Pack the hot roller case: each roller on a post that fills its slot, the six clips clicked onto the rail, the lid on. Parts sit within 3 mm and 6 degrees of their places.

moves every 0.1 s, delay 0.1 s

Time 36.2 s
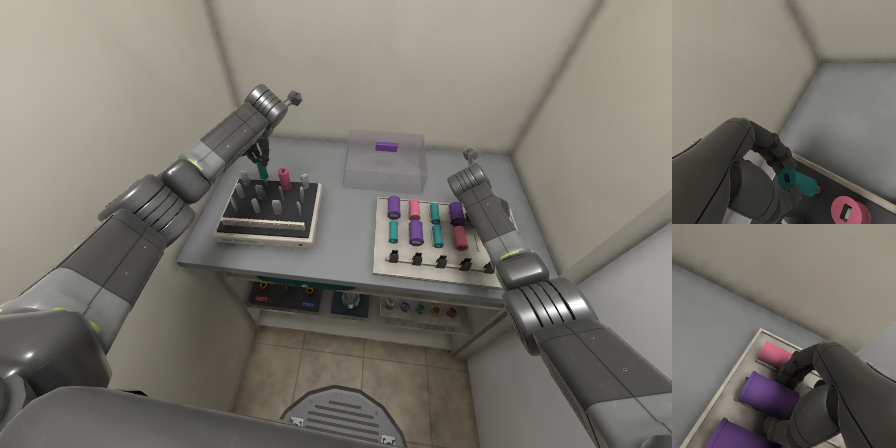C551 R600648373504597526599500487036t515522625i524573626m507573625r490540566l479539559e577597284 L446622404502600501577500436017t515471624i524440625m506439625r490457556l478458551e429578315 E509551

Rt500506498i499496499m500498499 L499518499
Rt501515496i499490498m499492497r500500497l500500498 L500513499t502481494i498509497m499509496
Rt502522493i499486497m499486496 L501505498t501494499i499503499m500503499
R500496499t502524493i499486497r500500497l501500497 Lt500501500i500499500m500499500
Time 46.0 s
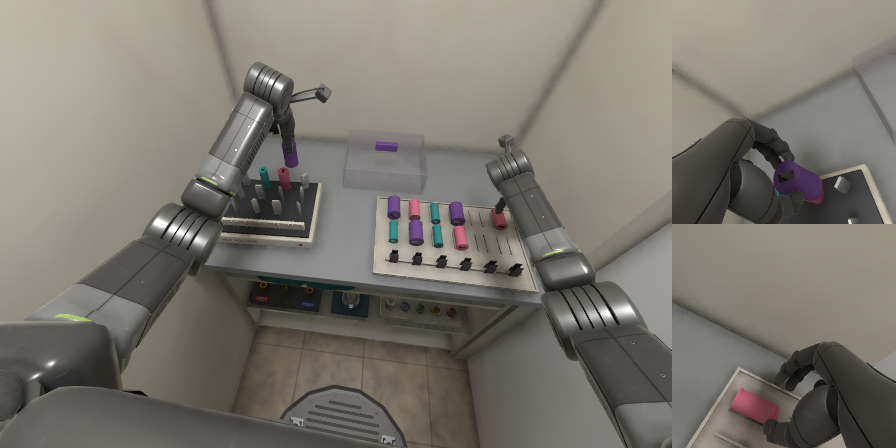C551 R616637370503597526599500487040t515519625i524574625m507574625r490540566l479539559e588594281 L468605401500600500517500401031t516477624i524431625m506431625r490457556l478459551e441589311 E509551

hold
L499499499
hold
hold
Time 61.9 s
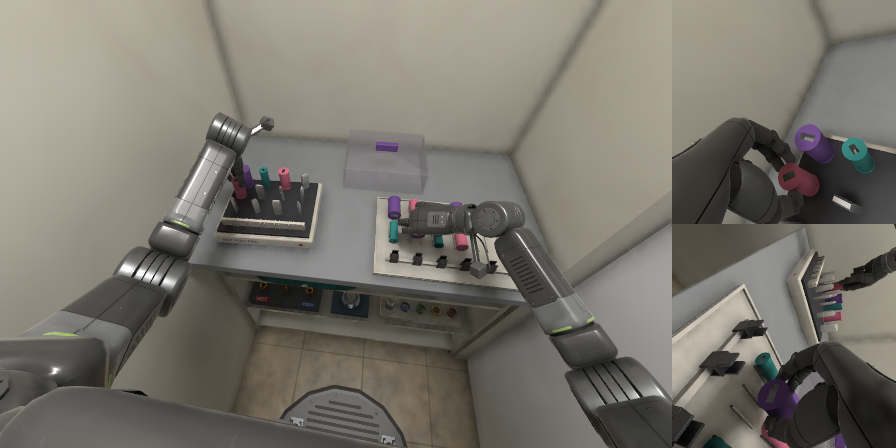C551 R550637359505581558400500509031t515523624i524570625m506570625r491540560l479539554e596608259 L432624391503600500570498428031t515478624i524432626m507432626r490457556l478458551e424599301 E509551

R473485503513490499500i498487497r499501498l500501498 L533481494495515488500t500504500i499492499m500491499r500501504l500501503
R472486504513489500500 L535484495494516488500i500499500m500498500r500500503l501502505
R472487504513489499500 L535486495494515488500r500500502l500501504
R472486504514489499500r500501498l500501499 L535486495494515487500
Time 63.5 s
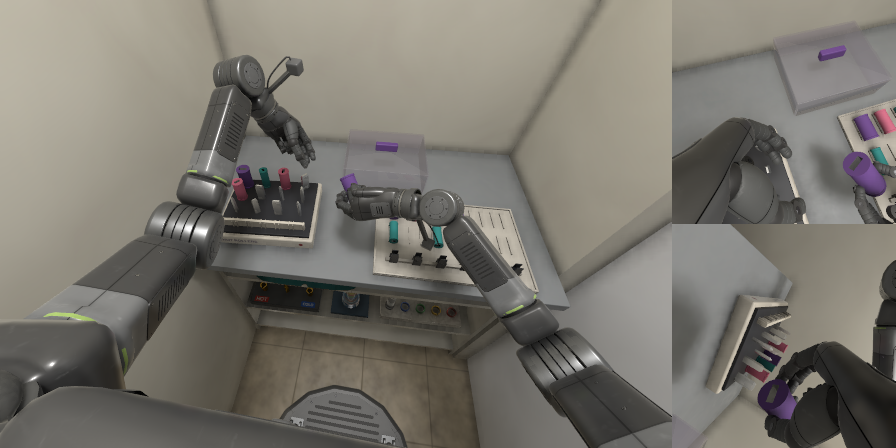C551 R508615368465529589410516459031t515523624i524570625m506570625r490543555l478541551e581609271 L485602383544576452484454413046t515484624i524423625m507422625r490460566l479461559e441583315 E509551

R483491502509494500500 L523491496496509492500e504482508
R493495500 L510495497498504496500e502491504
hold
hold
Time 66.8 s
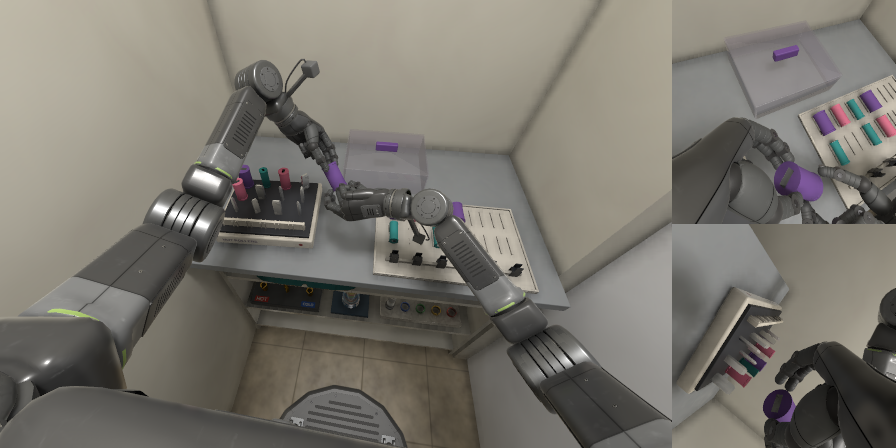C551 R504615365459520589413521455046t515516625i524577625m507578625r490542557l478541552e582610268 L494602380545569444471452417031t515477624i524432625m506431625r491459558l479460552e440579316 E509551

R520509491488509501500r500500504l500499503 L489495513508496509500
R522507495484513501500i500498500r500500504l500500503 L491501512511494512500t502477494r499499499l500499499
R522508495483514501500l500500502 L491501512512493513500i499512497m500512496r500499499
R522508496483514501500r500500502 L491502511512494513500
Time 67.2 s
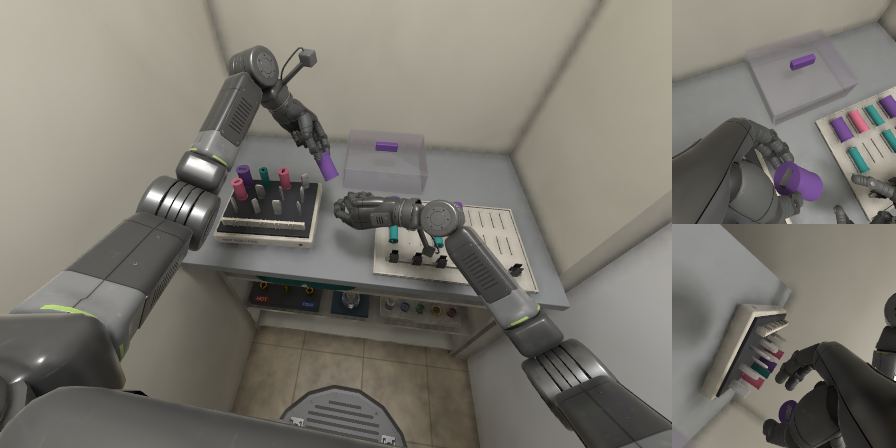C551 R511619363469533589408514463041t515519624i524575625m507575625r490541563l478540557e586611264 L489600386539579454480458411031t515477624i523432625m506431625r490458556l478458551e438578317 E509551

R522508496483514502500r500500502l500500502e503502495 L491503511512494513500t502476493r500498499
R522508496483514502500l500500501 L491503511512494513500t502475493
R522508496483514501500r500499501 L491503512512493512500
R522508497483514501500r500499501l501499501 L492503511512494512500m499513495
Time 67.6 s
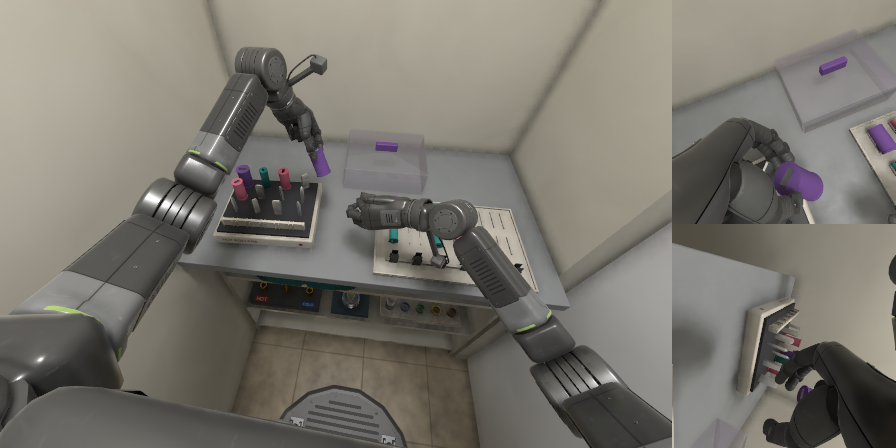C551 R520623361484552584403505478040t515519625i524574625m507575625r490541565l478540559e587611262 L485602391528591469494470405030t515477624i524432625m507431625r490457556l478458551e437579316 E509551

R522508497483514501500 L492503511512494512500
R523508497483514501500 L492503511512494513500
R523508497483513501500 L491503512512493513500
R522509497483513501500 L491505512511494513500
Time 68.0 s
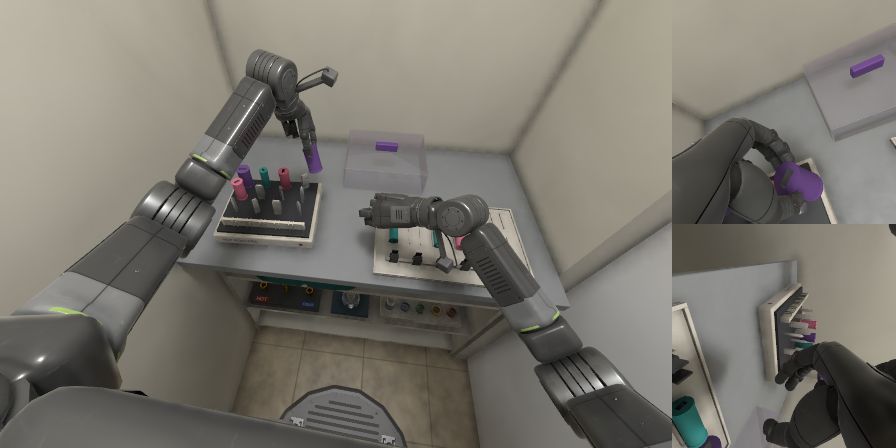C551 R529627360497569572400501495040t515519625i524574625m507575625r490540566l479539560e589610263 L482604397515598486505485401030t515477624i524432625m506432625r490457556l478458551e436580316 E509551

R522511497484513501500 L491508511511494512500
R518518498486511501500 L490515508509495509500
R513523498490508501500 L490521505506497506500
R506519498495504500500 L492517502
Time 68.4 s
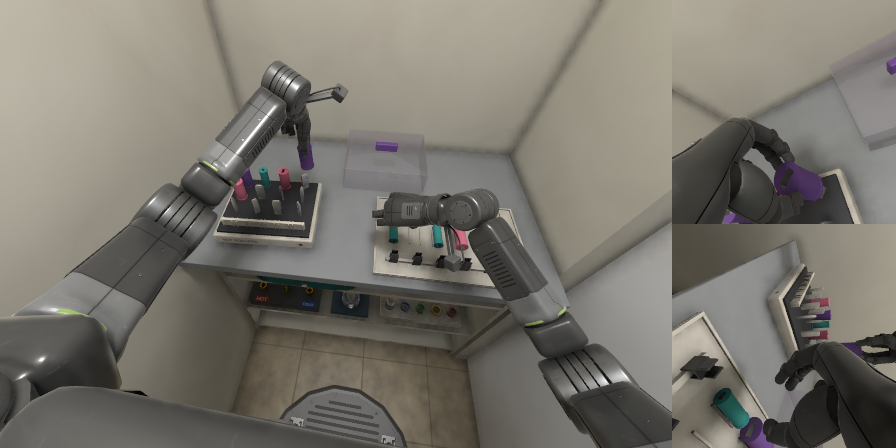C551 R537633359506582557401500510040t515519625i524574625m507575625r490540566l479539560e589610263 L477609401502600499514499401030t515477624i524432625m506432625r490457556l478458551e435582315 E509551

hold
hold
R500498499500500500500
hold
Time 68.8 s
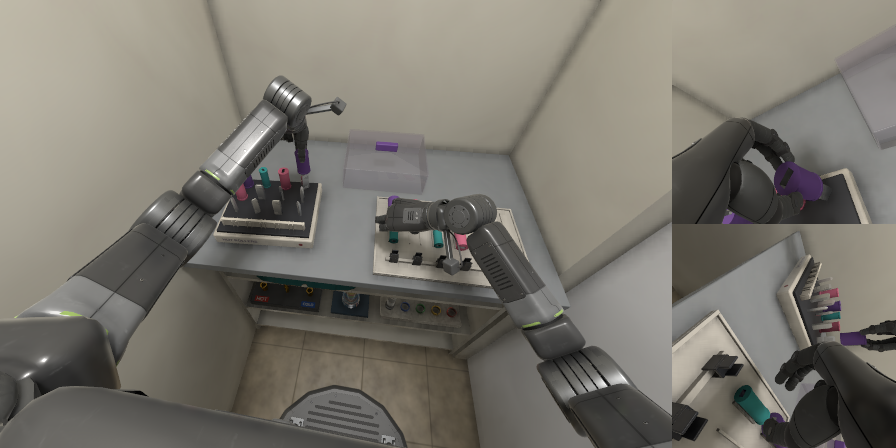C551 R538637358507584554401500512040t515519625i524574625m507575625r490540566l479539560e589610263 L476612402500600500514500401030t515477624i524432625m506432625r490457556l478458551e435583314 E509551

R500505502t500502500i500498500m500498500 L500501499500500501500
R500517505500501500500t500507499i499496499m500496499r500500499l500500499 L500506499500500502500
R500526506t500502500i500498500m500498500r499500500l500501500 L501509499
R501527504t500504500i500498500m500498500 L500509499
R500520501t501512497i500494499m500494498r500500498l500500498 L500508499
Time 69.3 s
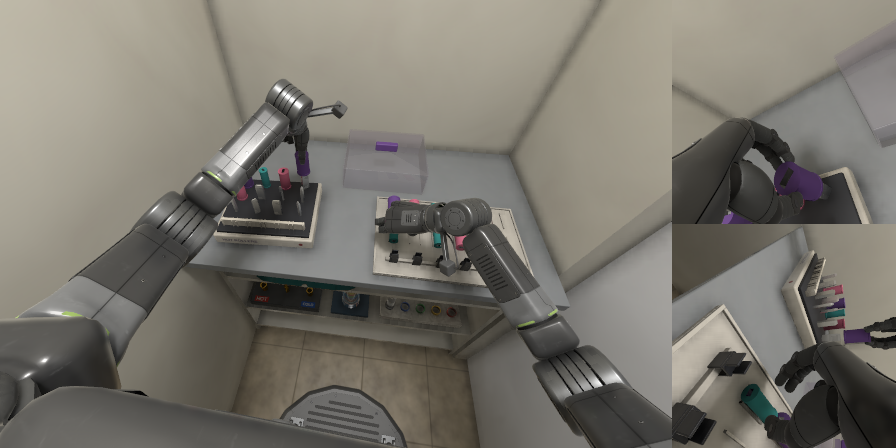C551 R538644360507584554401500513034t515523624i524571625m507572625r490540566l479539559e587611263 L476615402498600500514500401030t515477624i524432625m506432625r490457556l478458551e436584314 E509551

R500513499t500502500i500499500m500499500r501500500l500499500 L500508498
R500506498t500507498i500496499m500496499r500500499l500500499 L500512498
R500502499t501512497i499494499m499493499r500500497l500501498 L500517499
Rt502521493i499489497m499489496l501501497 L500523499
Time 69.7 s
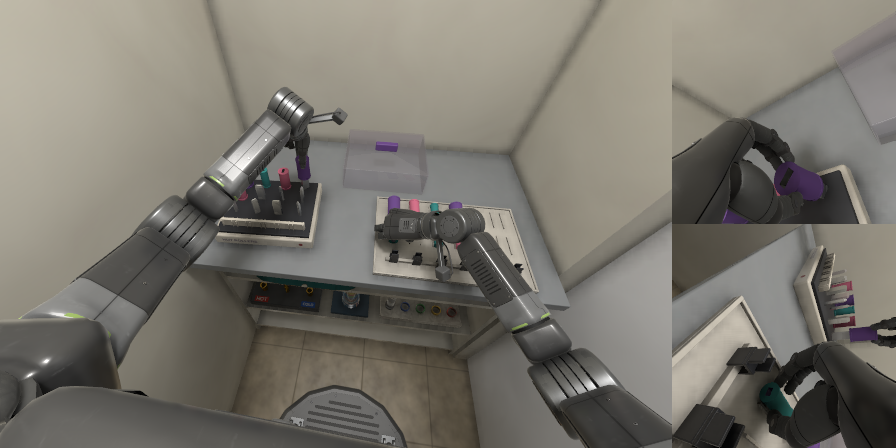C551 R538649361507584554401500513023t516529623i524568625m507568624r490540565l478539558e586612262 L476619402498600500514500401030t515477624i524432625m506432625r490457556l478458551e436586313 E509551

L500525499
Rt502519493i499489497m500492497r500500497l501501498 L500521499
Rt502519494l500500498 L500515499
Ri498488497r500500497l500500498 L499508499t501487497i499506498m500506498
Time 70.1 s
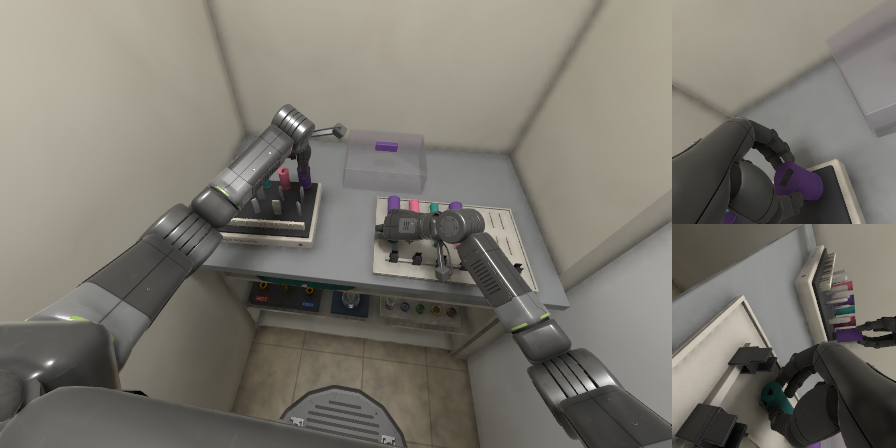C551 R539649361508584554401500513018t515532623i524566624m506564624r490540561l479540555e586612262 L476628402498600500514500401030t515477624i524432625m506432625r490457556l478458551e437589311 E509551

Rr500501497l500500498 L499503498t501500500i500500501m500501500
R499492499l500501498 L500499497t500501500i500499500m500499500
R498478499 L500499496t500501500i500498500m500498500
R495465499504499499500r500501498l500501498e502497503 L500491496t500501500i500498500m500498500e497495502
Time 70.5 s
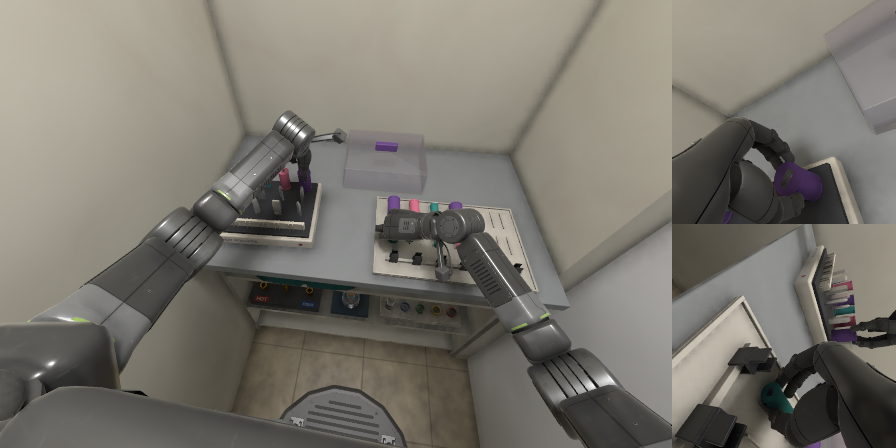C551 R538648361507584554401500513018t515532623i523566625m506564624r490541558l478541553e586611263 L476629402498600500514501401034t515479624i524431626m506430625r490457556l478458551e437589311 E509551

R489461499509497497500 L501476496499501499500t500503500i500498500m500498500
R482466498513495495500 L505465493497505496500i500498500m500497500
R477472497516494494500r499501499 L509465487493509492500i500497500
R476477498517493494500 L512472483490513490500t499500500r500501502l500501501
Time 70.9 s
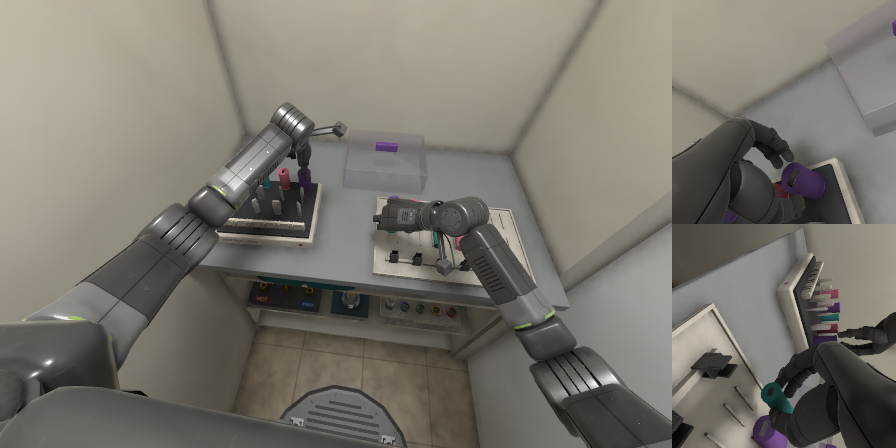C551 R534635361508577563400503509018t515532623i523566625m506564624r490542556l478542551e586611263 L477621400501600498510498401039t515482624i524428626m506427625r490457556l478458551e434587312 E509551

R476480498518493494500 L513476482489515488500t500499500r500502506l501502505
R476480499518493493500 L514478483490515488500r500502504l500502504
R476480499518493493500 L514479482489515487500r500502507l501502506
R476480499518493493500 L515478482489515488500i499500500
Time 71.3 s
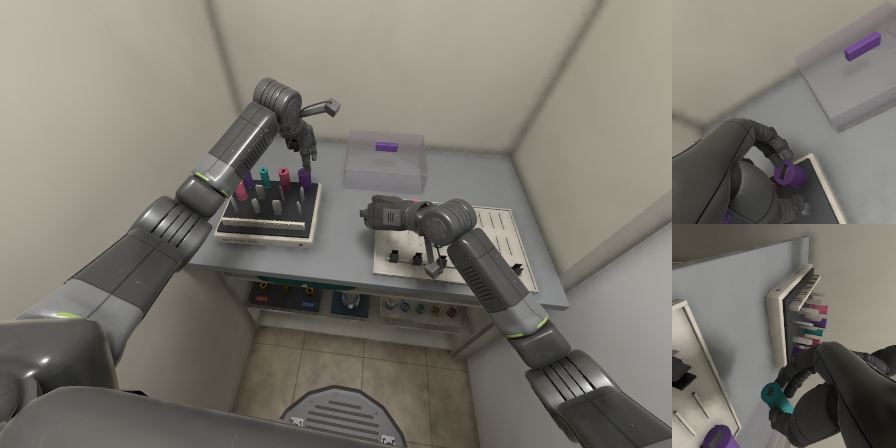C551 R525627361508560580401510502018t515532623i523566625m506564624r490542556l478542551e585613262 L483612393514598483491484402040t515481624i524426626m506426625r490459560l478460555e433584313 E509551

R476480499518493494500 L515478482489515487500r500501505l501501504
R476480499518493494500 L515478482489515488500r500500502
R476480499518493493500 L515479481489515488500l500500501
R477480499518493493500 L515479482489515488500
